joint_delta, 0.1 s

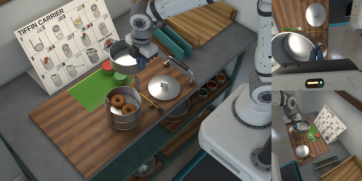R joints -34 9 113 0 58 125, 419 244 253, 0 0 -100, -100 2 0, 4. Torso joints 504. Base. Camera -125 806 1105, 44 -43 -79, -70 -71 0

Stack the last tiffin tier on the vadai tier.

R440503497503499559497 B500500500
